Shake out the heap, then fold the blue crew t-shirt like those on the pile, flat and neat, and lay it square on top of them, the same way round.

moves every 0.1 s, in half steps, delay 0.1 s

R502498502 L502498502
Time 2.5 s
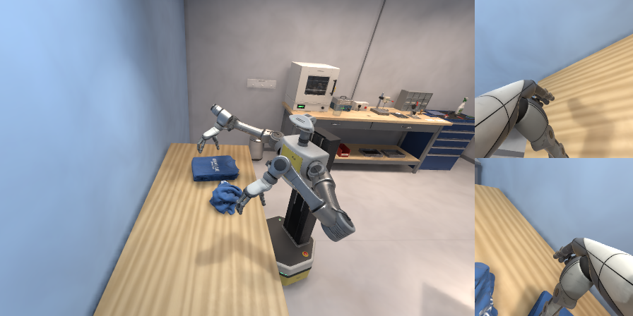C529 R467662554500600500408500462104t509490633i525612635m507613635r489613631e496646644 L527663432500600500592500538104t509510633i525388635m507387635r489387631e617662409

R516500519501504496500
R536502548502508491500
R552504569502512487500
R556504575503512485500e530484557
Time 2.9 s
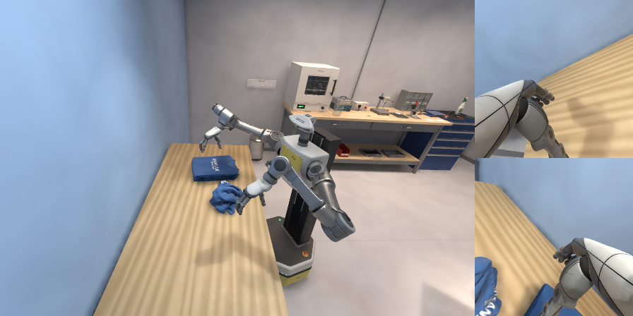C529 R473662562505600501406505467104t509490633i525612635m507613635r489613631e498645650 L527663432500600500592500538104t509510633i525388635m507387635r489387631e617662409

R556504575505512483500e534478559
R555504573505512483500e536482558
R557504572505512485500e538486558
R557504572505512485500e547476560
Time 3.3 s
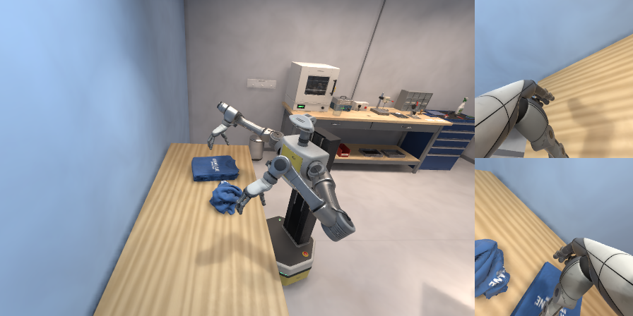C529 R484664577516599503404516475104t509490633i525612635m507613635r489613631e506641663 L527663432500600500592500538104t509510633i525388635m507387635r489387631e617662409

R557504574505514483500e551478561
R555504573503514483500e552484557
R555504573503512483500
R555504573505512483500
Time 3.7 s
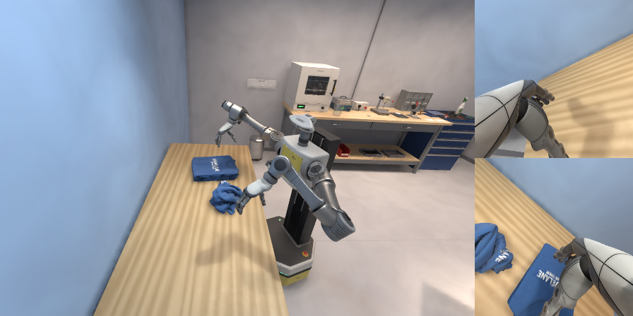C529 R496665592526596503405526484104t509490633i525612635m507613635r489613631e518637677 L527663432500600500592500538104t509510633i525388635m507387635r489387631e617662409

R557504572505512483500
R555504573505512483500
R542502557504510487500
R522500528
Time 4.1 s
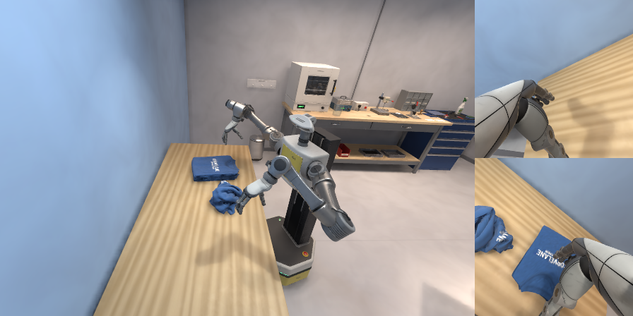C529 R507666606536593502407536493104t509490633i525612635m507613635r489613631e532635687 L527662432500600500592500538104t509510633i525388635m507387635r489387631e617662409

hold
hold
hold
hold
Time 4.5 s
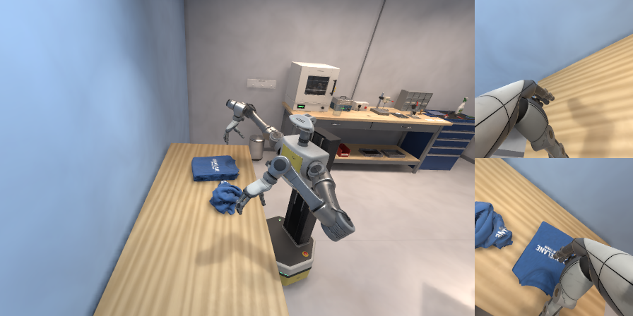C529 R507666607537593503408538494104t509490633i525612635m507613635r489613631e533635688 L527663432500600500592500538104t509510633i525388635m507387635r489387631e617662409

hold
R507496503
hold
hold
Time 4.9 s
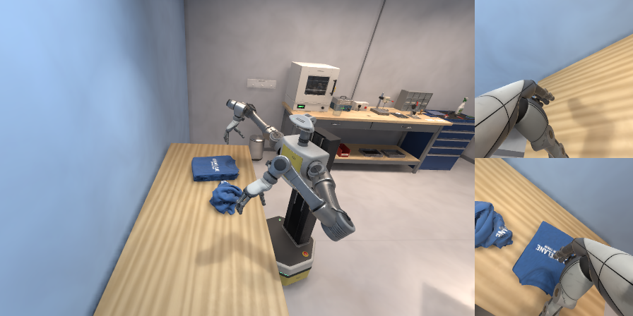C529 R508666607537593503408538494104t509490633i525612635m507613635r489613631e533634688 L527663432500600500592500538104t509510633i525388635m507387635r489387631e617662409

hold
B500502499
B499509495
B498520489
B498531482
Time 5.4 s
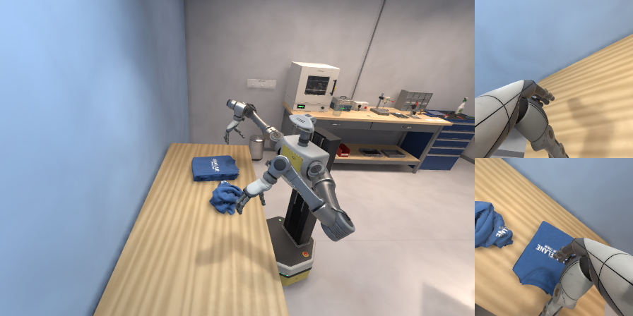C529 R508666607538593502408538494104t509490633i525612635m507613635r489613631e534634687 L527662432500600500593500538104t509510633i525388635m507387635r489387631e617662408

B498542476
B497551472
B497558467
B497563464
